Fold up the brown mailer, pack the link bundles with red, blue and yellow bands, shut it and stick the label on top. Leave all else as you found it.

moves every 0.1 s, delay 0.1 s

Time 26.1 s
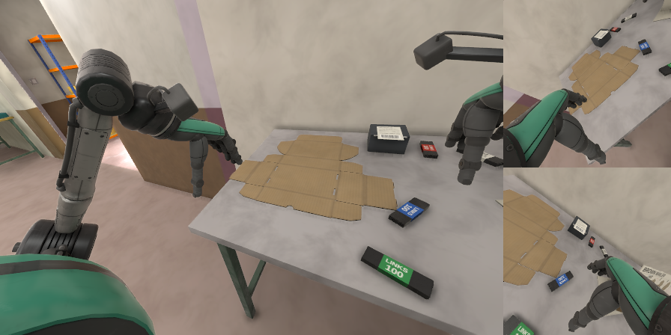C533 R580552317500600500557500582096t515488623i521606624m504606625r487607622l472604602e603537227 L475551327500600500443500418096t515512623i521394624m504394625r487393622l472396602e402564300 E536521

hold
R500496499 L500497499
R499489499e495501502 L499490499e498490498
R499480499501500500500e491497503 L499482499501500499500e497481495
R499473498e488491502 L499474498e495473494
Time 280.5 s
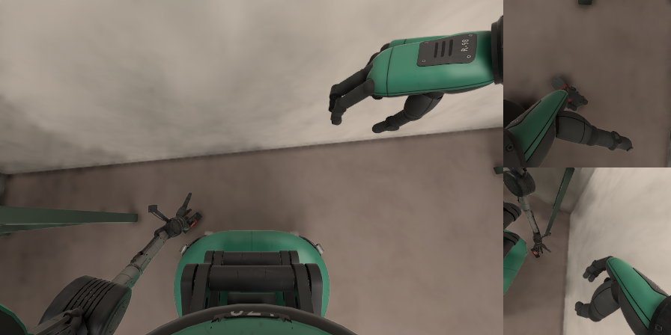C574 R542566287500600500406500534048t515515624i523578625m507578625r490540566l478539559e628521225 L432720265545562564552423538096t563513614i521402625m507354609r487401622l480462555e432593211 E500546

L497500485493492497500
L497500480494490496500
L497501477495489496500
L497502474495489496500
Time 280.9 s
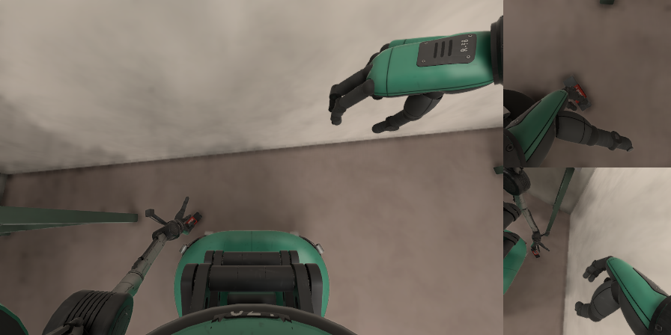C574 R542566287500600500406500534048t515515624i523578625m507578625r490540566l478539559e628521225 L430720259541565564543425549096t563513614i521402625m507354609r487401622l480462555e434593207 E500546

L498502477496490496500
L499504486497493498500
L500506495
L500506500500500500500
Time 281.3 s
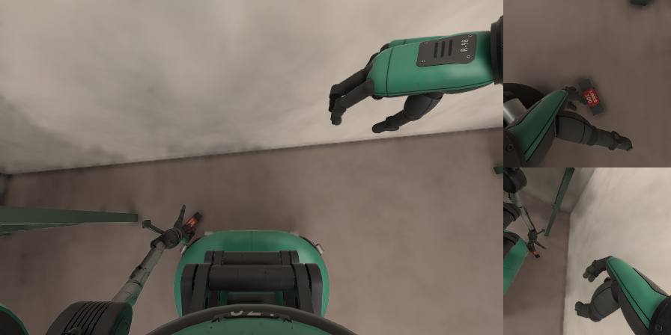C574 R542566287500600500406500534048t515515624i523578625m507578625r490540566l478539559e628521225 L430722251536567565534426558096t563513614i521402625m507354609r487401622l480462555e434593203 E500546

L499507500
L500507500
L499506501
L497504502500501501500
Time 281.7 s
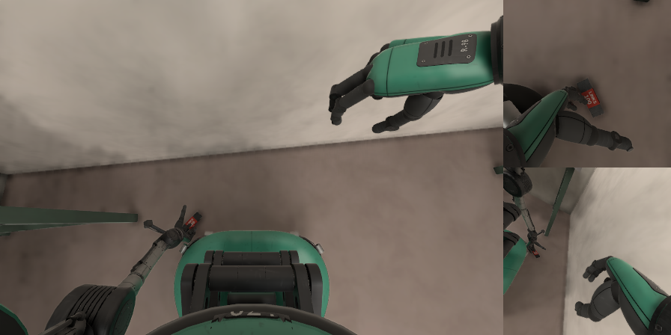C574 R542566287500600500406500534048t515515624i523578625m507578625r490540566l478539559e628521225 L430724251536567565534426557096t563513614i521402625m507354609r487401622l480462555e434594209 E500546

L494501504501503503500
L493500506503505505500
L493500506504507506500
L494500507504508506500
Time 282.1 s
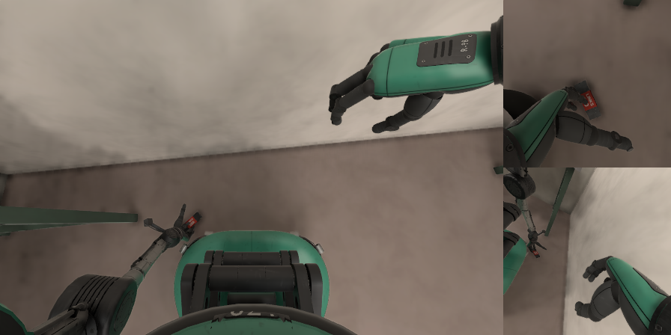C574 R542566287500600500406500534048t515515624i523578625m507578625r490540566l478539559e628521225 L427725253537567565542426553096t563513614i521402625m506354609r487401622l480462555e434594214 E500546

L495500507503508506500
L495500507503507504500
L494500508502506503500e498500512
L494500508501506503500e500500518
